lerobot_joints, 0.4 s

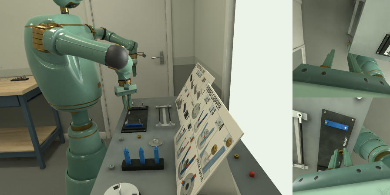R joints 78 20 -112 115 -140 87 -42, 301 -56 102, 0 -1 -100, -89 -46 0, 15. L joints 55 90 -75 123 101 -84 59, 301 422 172, 0 0 -100, 0 -100 0, 40. Torso joints 461. Base. Camera 478 -1079 508, -7 94 -33, 100 4 -8
{"right_j1.pos": 78.3, "right_j2.pos": 20.4, "right_j3.pos": -111.5, "right_j4.pos": 115.2, "right_j5.pos": -139.9, "right_j6.pos": 87.4, "right_j7.pos": -41.7, "right_grip.pos": 14, "left_j1.pos": 55.0, "left_j2.pos": 89.9, "left_j3.pos": -75.4, "left_j4.pos": 123.0, "left_j5.pos": 101.2, "left_j6.pos": -84.3, "left_j7.pos": 59.5, "left_grip.pos": 37, "t1.pos": 461.4, "forward.pos": 0.0, "left.pos": 0.0, "turn_left.pos": 0.0}

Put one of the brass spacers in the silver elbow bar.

{"right_j1.pos": 76.5, "right_j2.pos": -0.3, "right_j3.pos": -107.5, "right_j4.pos": 97.3, "right_j5.pos": -135.7, "right_j6.pos": 90.1, "right_j7.pos": -41.3, "right_grip.pos": 0, "left_j1.pos": 55.0, "left_j2.pos": 90.0, "left_j3.pos": -75.4, "left_j4.pos": 123.0, "left_j5.pos": 101.2, "left_j6.pos": -84.1, "left_j7.pos": 59.3, "left_grip.pos": 37, "t1.pos": 461.4, "forward.pos": 0.0, "left.pos": 0.0, "turn_left.pos": 0.0}
